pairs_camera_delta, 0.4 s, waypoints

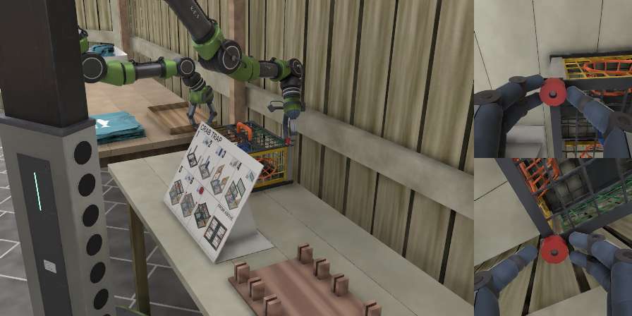R 189 -68 1816, 0 91 41, -9 -40 91, 36, tips 0 -27 145, 12 26 146, -12 26 146. L -135 -127 1962, -2 93 37, 95 -10 30, 24, tips 0 22 145, 12 -19 147, -12 -18 147. Base. Camera 1582, 0 -92 -38

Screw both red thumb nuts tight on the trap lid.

R: position x=+0 y=+0 z=+0 grip=+1 thumb thumb_x=+0 thumb_y=-1 thumb_z=+0 index index_x=+0 index_y=+0 index_z=+0 middle middle_x=+0 middle_y=+0 middle_z=+0 | L: position x=+0 y=+0 z=-1 rotation rx=-0.1 ry=+29.3 rz=+12.0 grip=-19 thumb thumb_x=+0 thumb_y=-22 thumb_z=-9 index index_x=+0 index_y=+17 index_z=-6 middle middle_x=+0 middle_y=+15 middle_z=-6 | base forward=+0 left=+0 turn_left=+0.0
